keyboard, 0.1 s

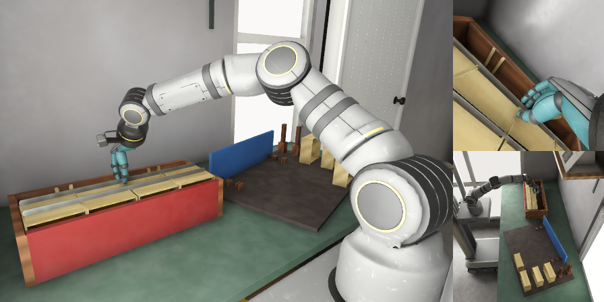R -255 295 700, 2 100 -3, -60 4 80, 14, tips 13 26 105, 20 52 105, 6 52 105. Base. Camera 428, 1 30 95, 100 -2 0

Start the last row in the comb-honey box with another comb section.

> z3 thumb 0 -2 0 index 0 3 0 middle 0 3 0
